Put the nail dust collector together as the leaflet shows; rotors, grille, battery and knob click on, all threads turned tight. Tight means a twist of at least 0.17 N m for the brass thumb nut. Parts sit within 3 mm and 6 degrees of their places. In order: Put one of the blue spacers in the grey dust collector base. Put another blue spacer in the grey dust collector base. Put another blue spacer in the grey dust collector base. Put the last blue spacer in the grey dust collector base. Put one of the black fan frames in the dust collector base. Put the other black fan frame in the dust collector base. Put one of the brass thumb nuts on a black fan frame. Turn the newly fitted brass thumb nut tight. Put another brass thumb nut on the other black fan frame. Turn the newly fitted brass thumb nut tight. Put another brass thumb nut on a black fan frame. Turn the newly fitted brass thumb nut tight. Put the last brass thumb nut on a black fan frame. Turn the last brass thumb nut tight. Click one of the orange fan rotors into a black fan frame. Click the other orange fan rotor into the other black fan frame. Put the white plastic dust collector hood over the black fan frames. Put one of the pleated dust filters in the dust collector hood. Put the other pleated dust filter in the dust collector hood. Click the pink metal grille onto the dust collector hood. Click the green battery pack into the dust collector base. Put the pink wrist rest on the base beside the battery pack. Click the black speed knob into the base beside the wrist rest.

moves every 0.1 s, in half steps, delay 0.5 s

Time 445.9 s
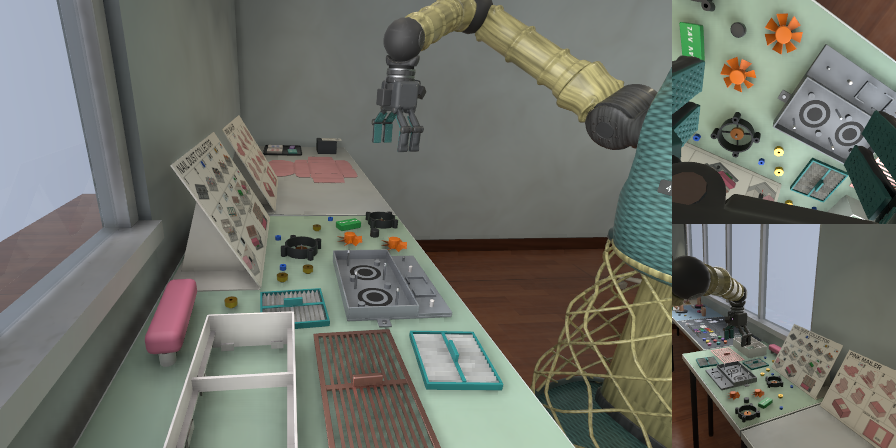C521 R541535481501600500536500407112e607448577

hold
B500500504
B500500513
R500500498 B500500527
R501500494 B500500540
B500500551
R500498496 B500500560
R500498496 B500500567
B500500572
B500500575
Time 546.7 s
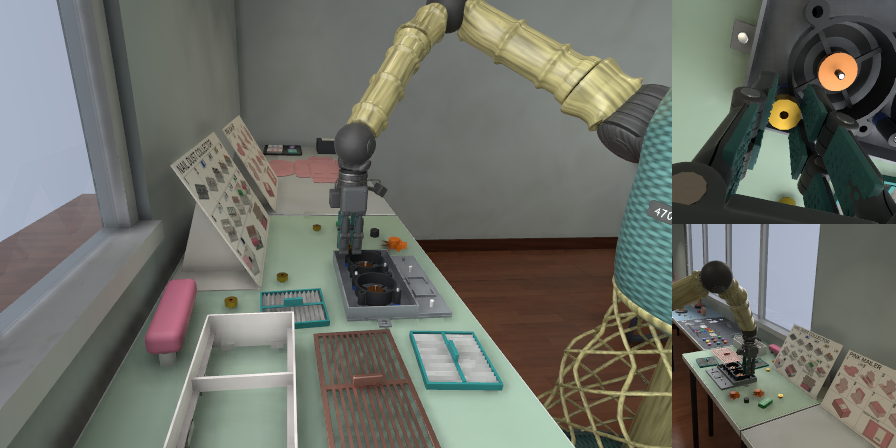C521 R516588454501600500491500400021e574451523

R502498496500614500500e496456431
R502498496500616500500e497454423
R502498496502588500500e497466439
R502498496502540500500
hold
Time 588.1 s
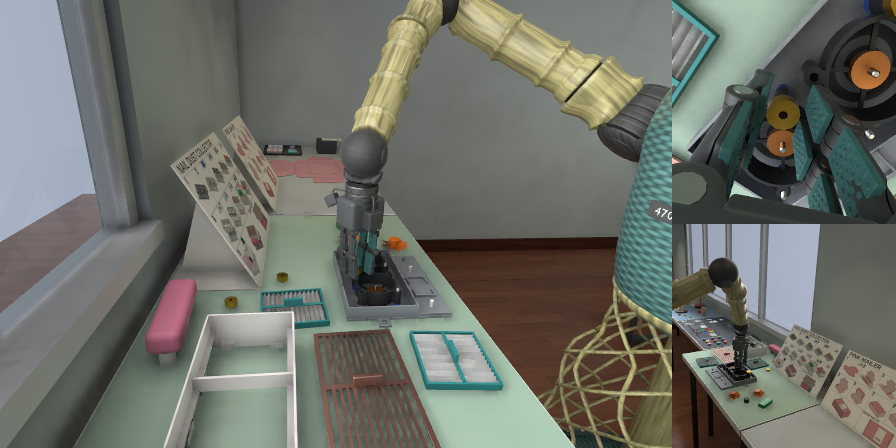C521 R518587428501600500571499570028e564454510

R500500500500404500500e500526520
R500500500500444500500
R502500500500482500500
R500498498
hold
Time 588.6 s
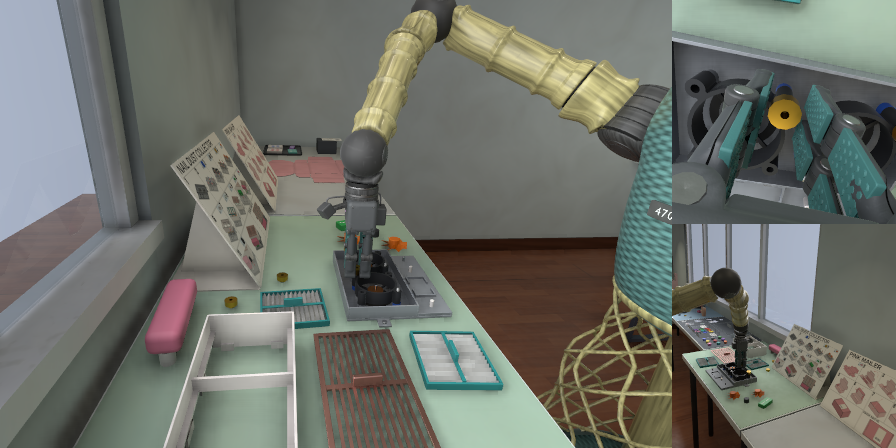C521 R518587428501600500479500598028e563462517

hold
R500500500500500500490
R500500500500502500500
R500500498500512500500
R500500498500550500500
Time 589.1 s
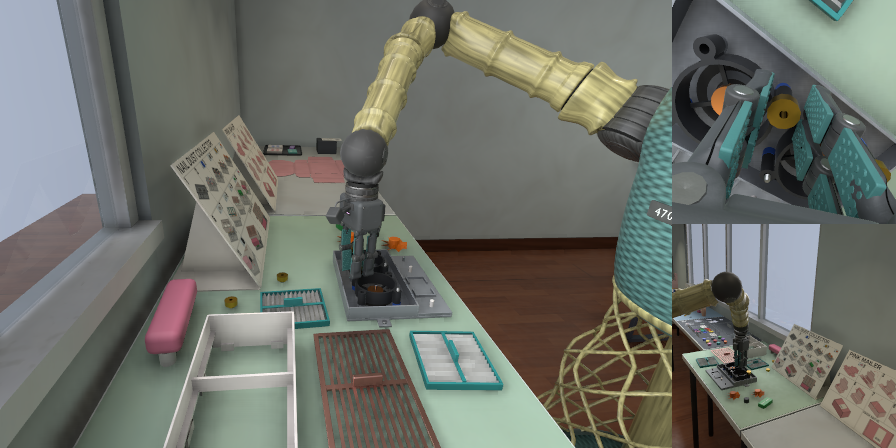C521 R518587428501600500455500589028e563464519

R500500498500586500500e500480484
R500498498500602500495
R500498498500606500500e501474478
R500498498500608500500
R500498498500606500500e501470472
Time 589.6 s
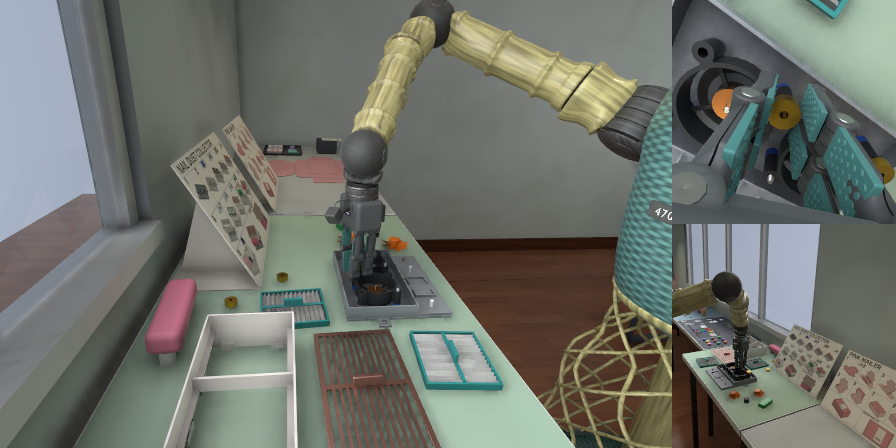C521 R518587428501600500470500596022e563462517

R500498498502606500500
R500498498502606500500e502466464
R500498498502606500500
R500498498500610500500
R500498498500612500500e504458450
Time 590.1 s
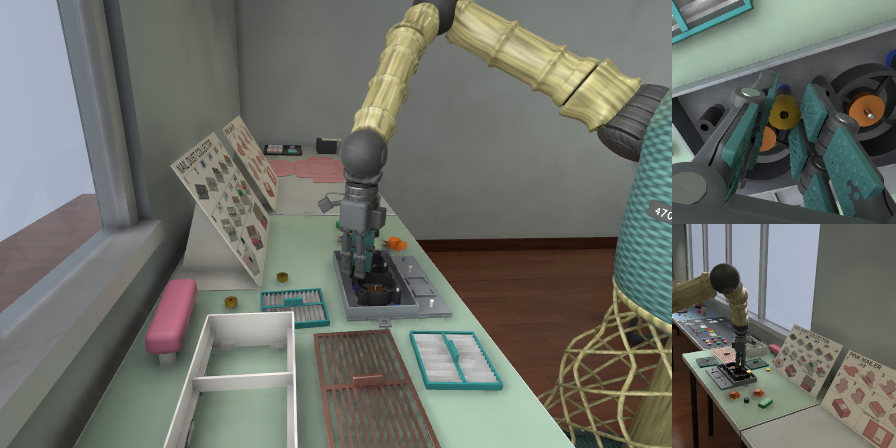C521 R518587428501600500563499577021e563455511

R500498498502612500500
R500498498502610500500e505456440
R500498498502612500500
R500498498500616500500
R500498498500618500500e512456421
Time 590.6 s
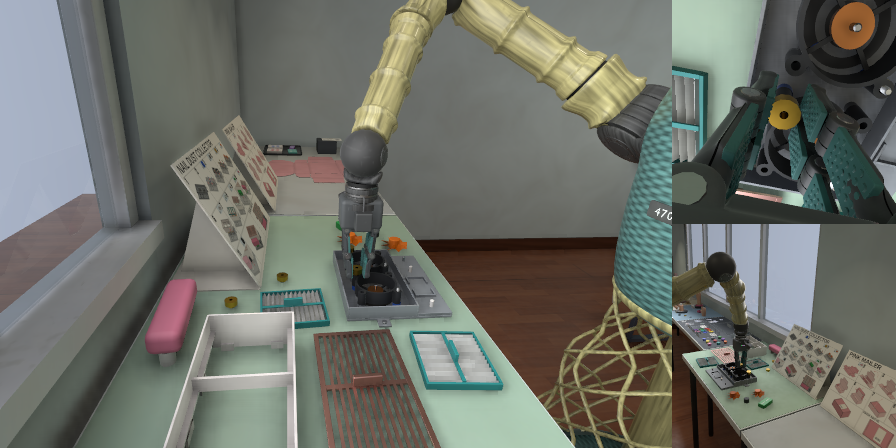C521 R518588428501600500599499486021e564445500

R502498496502616500500
R502498496502616500500e513464413
R502498496502616500500
R502498496502616500500
R502498496502616500500
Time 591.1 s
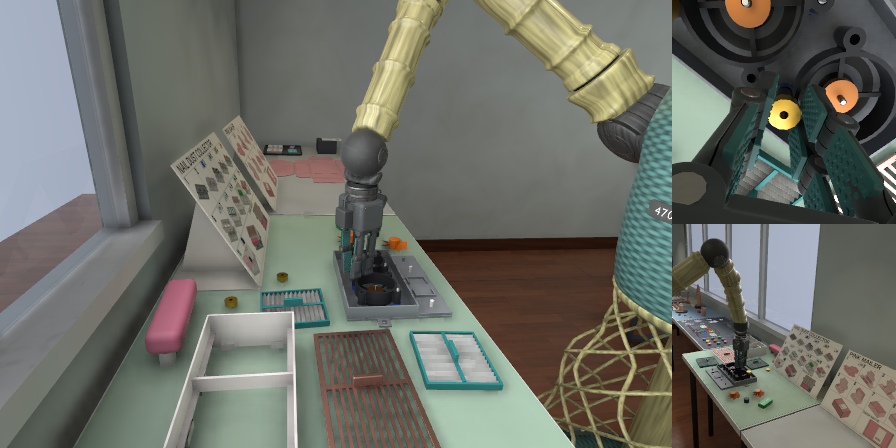C521 R518588429501600500534499406021e566433482

R502498496502616500500
R502498496500610500500e513488429
R502498496500570500500
hold
R502498498500506498500
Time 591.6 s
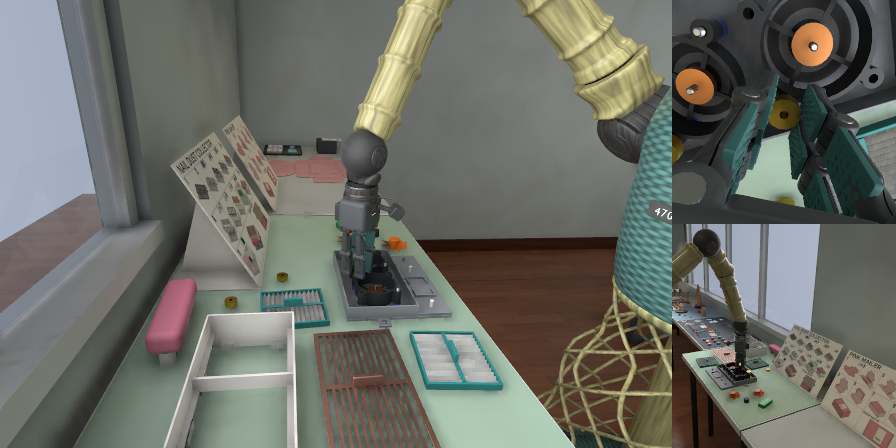C521 R518588429501600500432501427021e569425458

hold
hold
R502498498500522500500
R502498498500542500500
R502498498500532500500
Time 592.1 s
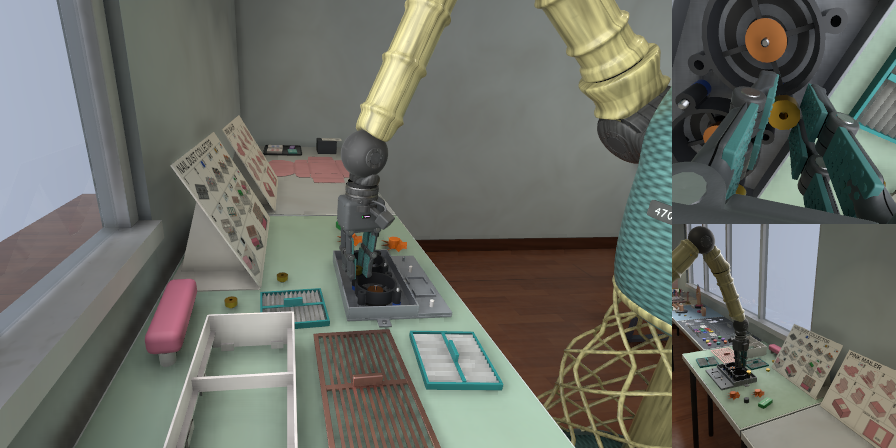C521 R518588429501600501404501471021e571423448

hold
hold
R502498498500524498500
R502498498500542500500
R502498498500534500500
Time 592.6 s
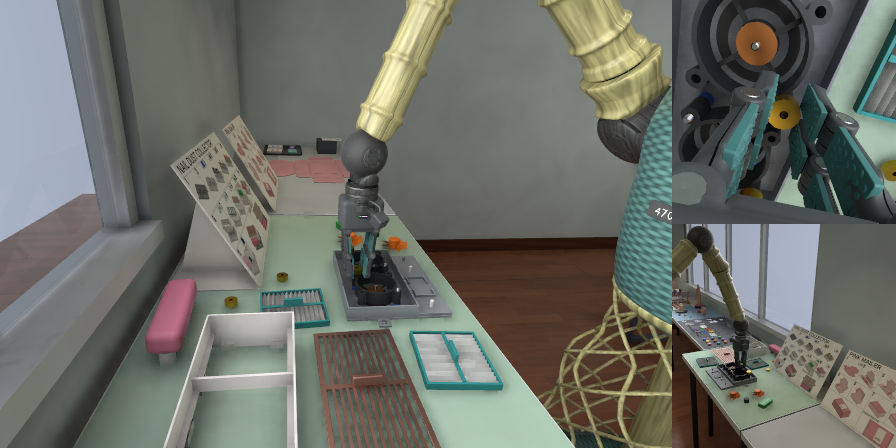C521 R518588429501600501401501489021e571423445

hold
hold
R502498496500502500515
hold
hold
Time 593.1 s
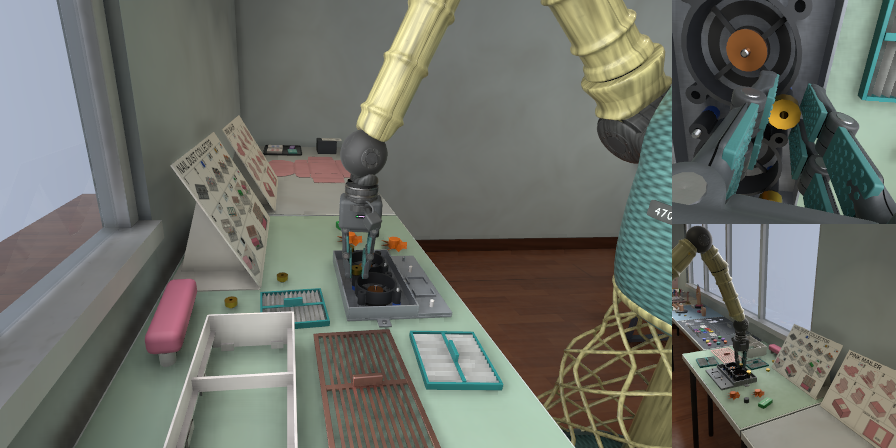C521 R518588429501600501401501510021e572422440

hold
hold
hold
R500500502
R500496502
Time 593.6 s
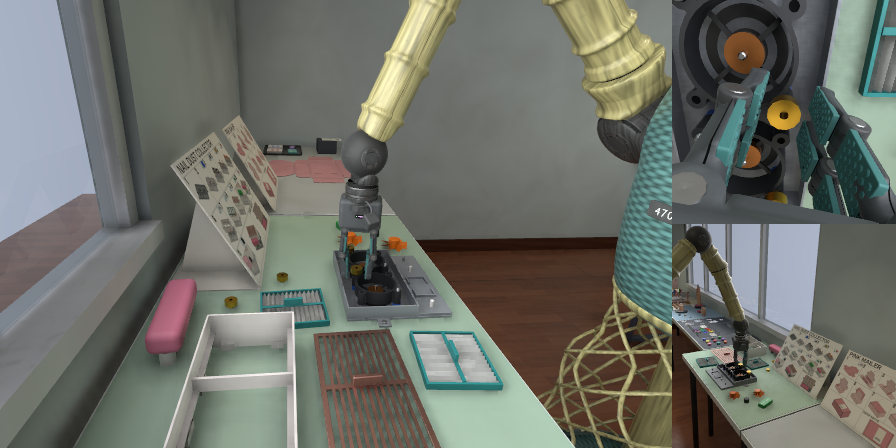C521 R518587428501600501401501511036e572422439

R500476500
R496458500500494500500e522476521
R481456504500474500500e513482540
R465470508500454500500e498498550
R450490510500440498500e479516556
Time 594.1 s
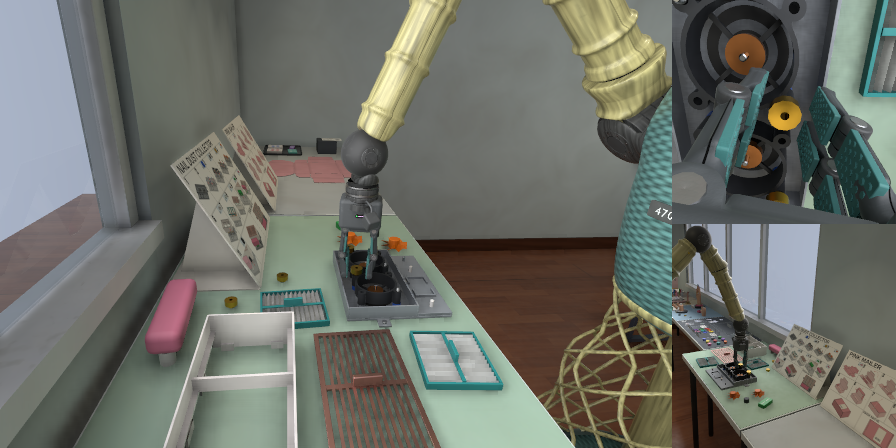C521 R518587428501600501401501512036e572422439

R446504510500434498500
R446510510498432500500
R448510510498432500500
R450508512500434500500
R448508512500434502500
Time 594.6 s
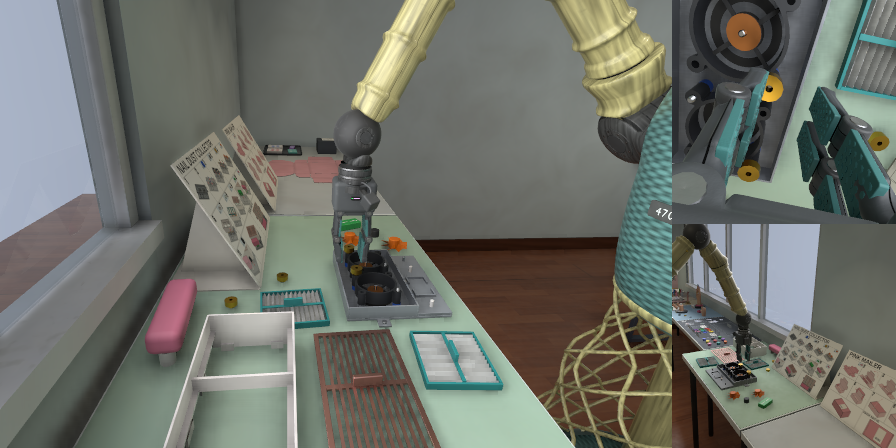C521 R512579430501600501402501481036e574420450

R446508510500432502500e470544563
R448510512500432500500
R448510512500434500500
R448510510500434500500
R450516510500436502500
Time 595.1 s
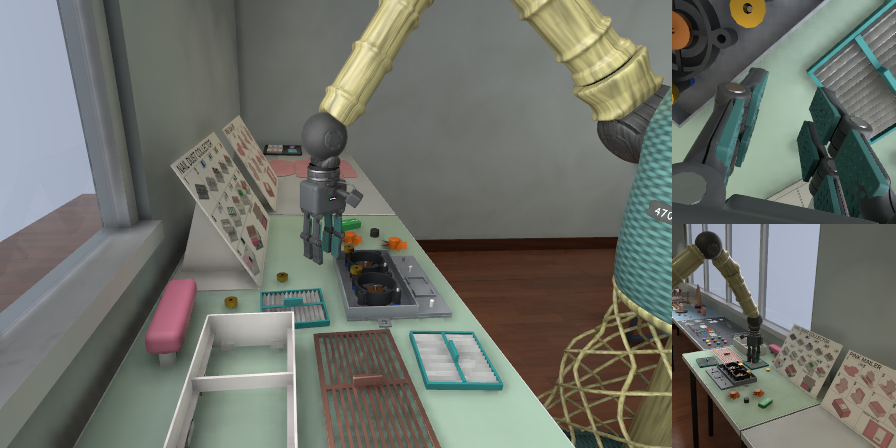C521 R499581433502600500428502431036e567428463

R457524509498440502500e475556543
R471532506498460500500e478548530
R485534504500482500500e483534508
R496522498502492502500e490516499
R500506498e498504500
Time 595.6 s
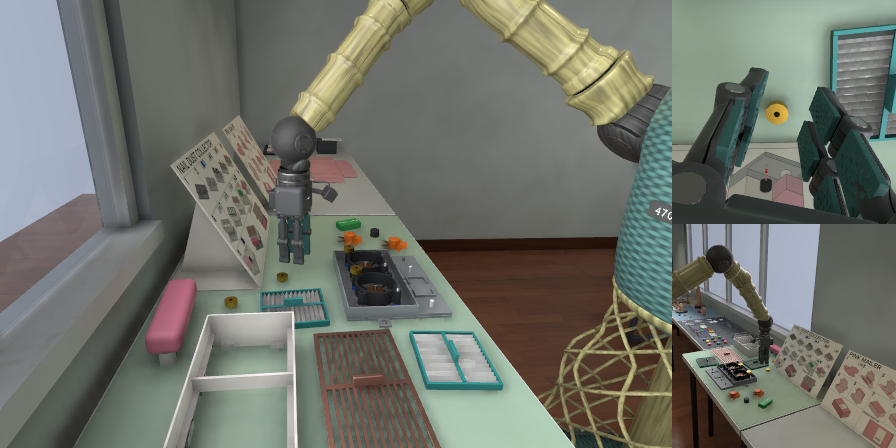C521 R484584436502600501484501401036e559441478

R500498498e500498498
Re500498498
hold
hold
R500514498
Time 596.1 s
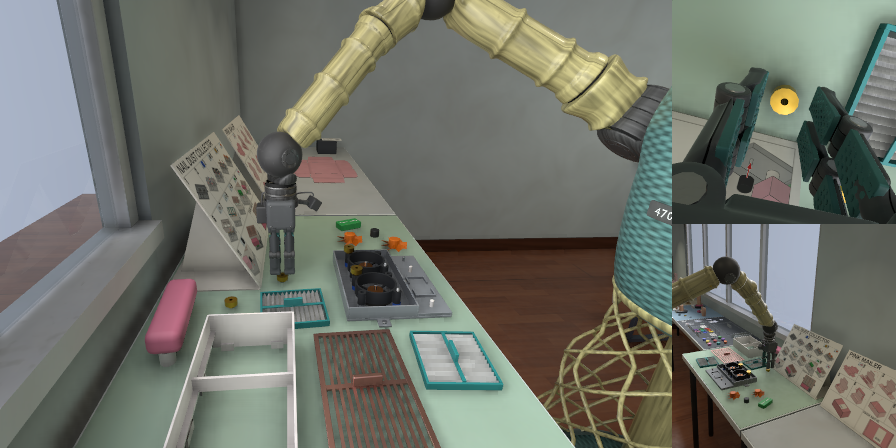C521 R479591437501600501510501401036e554452484

R500528498
R500534498
R500528500
R500516500
hold
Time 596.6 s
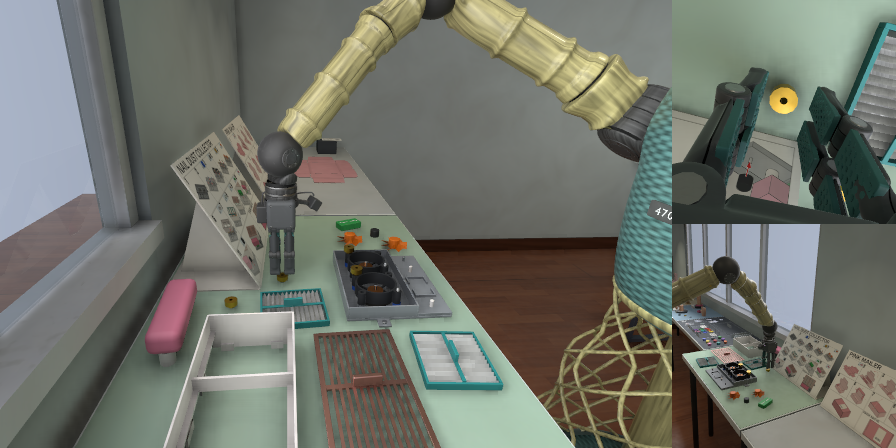C521 R479592437501600501510500401036e553452483

hold
hold
R502498500500500500482
hold
R500500500
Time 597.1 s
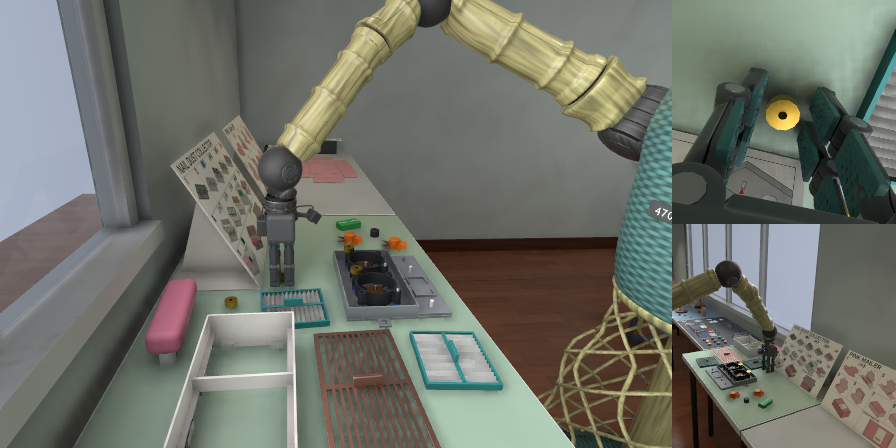C521 R479598437501600501510501401036e551456482

hold
hold
R500498500500500500496
hold
hold
R500500498
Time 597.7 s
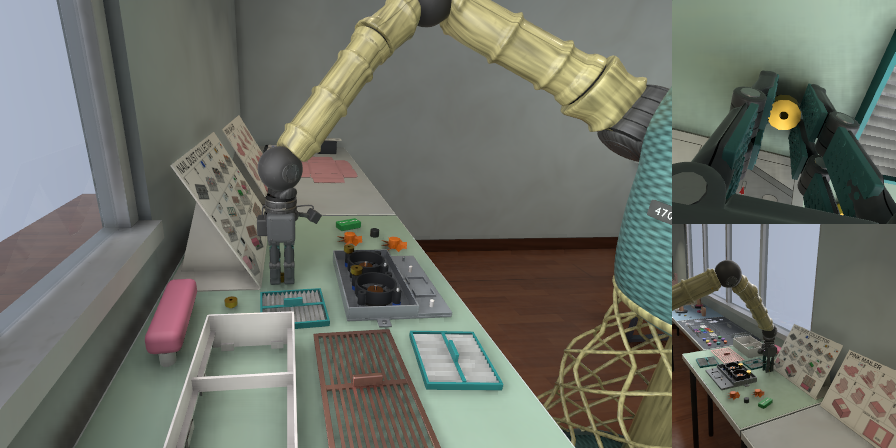C521 R479598437501600501510500401021e551456482

R502488498500498500500
R506468499500492500500
R516456500500478500500
R532460502500456500500
R542472501500438498500e522488551
R546480502498432498500
R546486502498432498500
R546486502500432500500
R546486502500432500500e518500547
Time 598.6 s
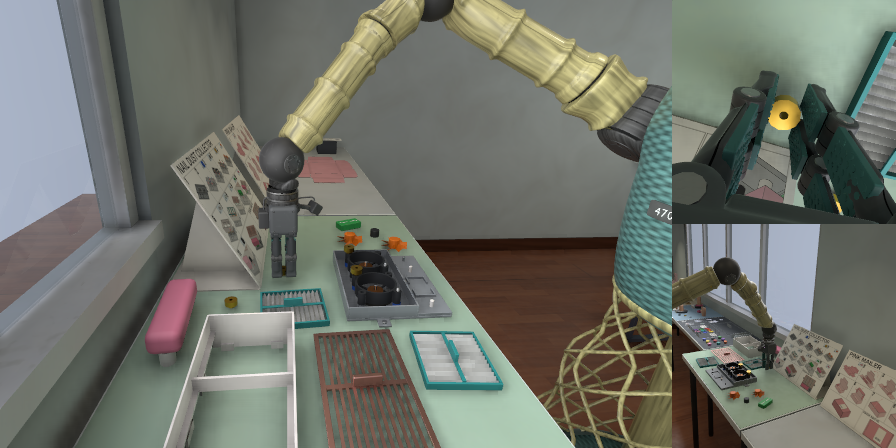C521 R480593437501600501518500402021e554452484

R548484502500432498500e520502551
R548486504500432498500e520502547
R546486502500432500500e521504545
R546486502500432500500
R546486502500432498500
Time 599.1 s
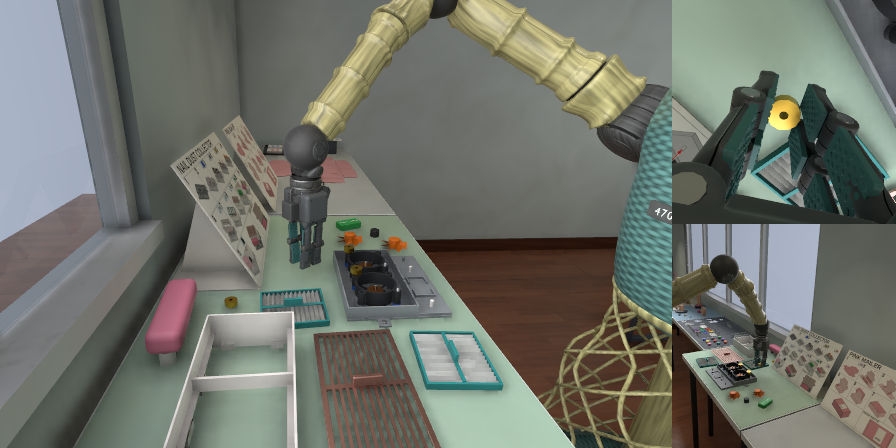C521 R494587437501600500577500436021e561449499

R546486500500432498500
R548486500500432498500e519508543
R548486502500432500500e520512547
R546486502500430500500
R546486500498430498500
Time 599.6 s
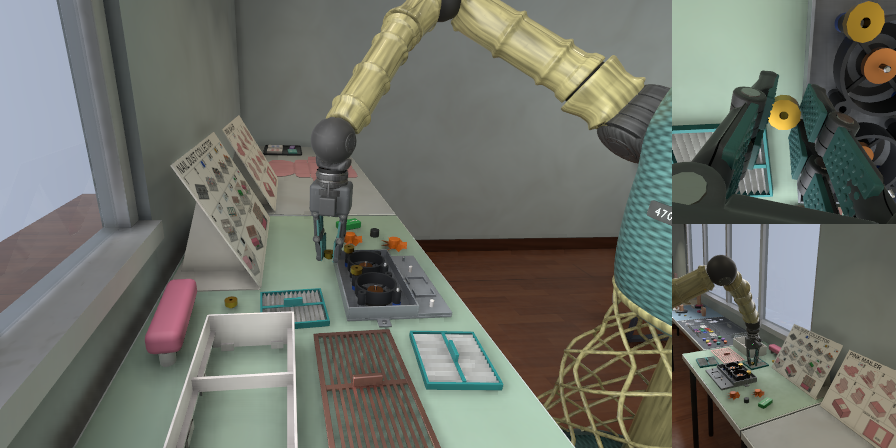C521 R507583438501600500600499495021e567449511

R546486500500432498500
R546486502500432498500e518510534
R546486502500432498500e518514536
R544500503500436500500e514514530
R540518501500442500500e504518519
